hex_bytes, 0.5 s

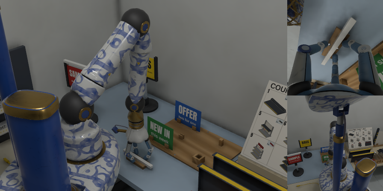R -61 1050 1329, 0 100 0, 72 0 70, 43, tips 0 -29 147, 26 15 146, -25 15 146. Base. Camera 1071, -2 50 87, 100 4 0

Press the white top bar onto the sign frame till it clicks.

80080080081780F802FFF80092A79C6BD745776943743776800800800
